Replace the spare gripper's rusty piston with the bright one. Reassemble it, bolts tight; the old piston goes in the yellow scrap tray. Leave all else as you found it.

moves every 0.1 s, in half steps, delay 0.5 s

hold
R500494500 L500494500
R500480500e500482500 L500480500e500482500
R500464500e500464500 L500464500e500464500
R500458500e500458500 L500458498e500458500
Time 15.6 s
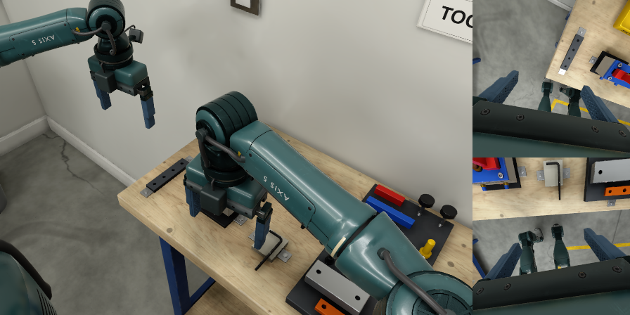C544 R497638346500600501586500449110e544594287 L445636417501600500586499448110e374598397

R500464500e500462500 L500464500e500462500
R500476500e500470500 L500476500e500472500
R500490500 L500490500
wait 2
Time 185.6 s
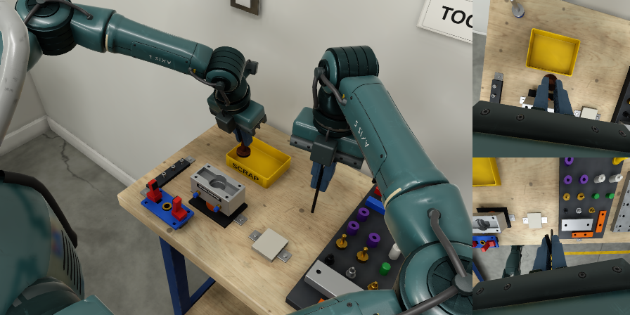C544 R535630362500600499588499453004e545584288 L509650415520595523576500435010e424581407

hold
hold
hold
L502516500
L504532500500498502500
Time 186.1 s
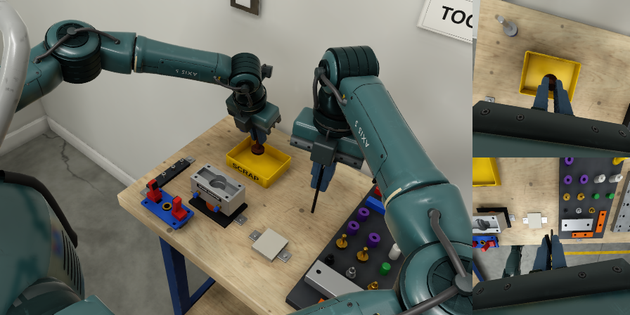C544 R535630362500600499588500453004e545584288 L517659425520595523576499435010e432592403

L504544498
L502544498502500500500
L500538498
L500526500500500500516
hold
L500502500
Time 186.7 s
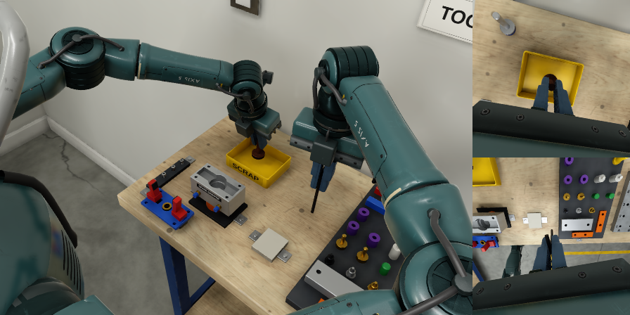C544 R535630362500600499588500453004e545584288 L518664425519595523577500436010e434595402

hold
hold
hold
L498488498
L496474498
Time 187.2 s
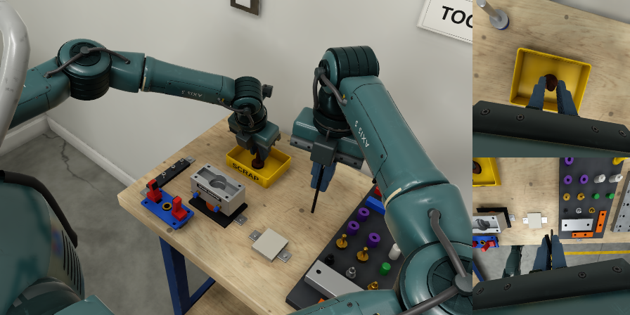C544 R535630362500600499588500453004e545584288 L518672425519595524577501436025e435600402

L492452500500500498500
L488438508502500498500e477456513
L480446541506500494500e471460519
L475466573510500490500
L473478591512500490500
L475482593512500490500
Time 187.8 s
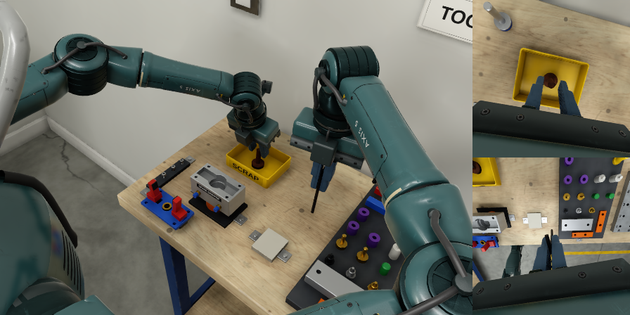C544 R535630362500600499588500453004e545584288 L517669425519595524577501436026e434598402

L477492585512500490500
L477506575510500490500
L482512553508500494500
L489510532506500496500
L496506512
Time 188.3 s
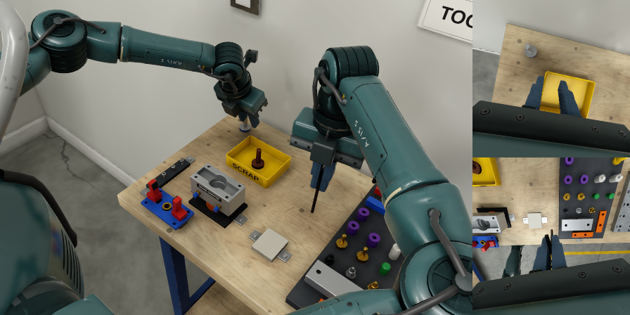C544 R535630362500600499588500453004e545584288 L511656441526591532577500436026e426590408

hold
hold
hold
L504510504
L508524508
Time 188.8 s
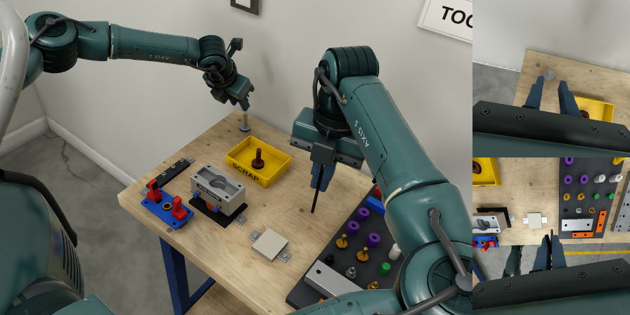C544 R535630362500600499588500453004e545584288 L506657457532587539577500436026e420592412

L514540513
L515546517
L513544515
L512534512
L512524510
L508520510
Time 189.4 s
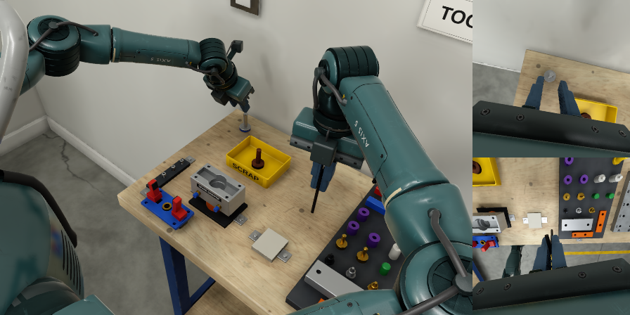C544 R535630362500600499588500453004e545584288 L507660458532587539577500436026e421595412

L504512506
hold
hold
L500500500500500500474
hold
